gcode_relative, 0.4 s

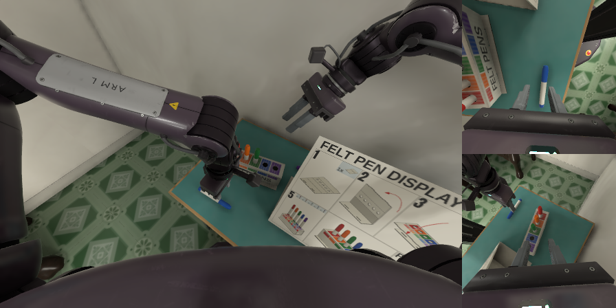R 448 -186 230, 2 54 -84, 100 -4 0, 38. L 325 11 79, 0 1 -100, -81 58 1, 38. Base. Camera 128 -5 535, 59 -3 -81, -6 -100 0

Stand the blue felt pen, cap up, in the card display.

T1 G91 G1 X0.1 Y-0.5 Z-0.1
T2 G91 G1 X-18.7 Y1.6 Z-29.0 A10.2 B-8.0 C0.2 S37.6
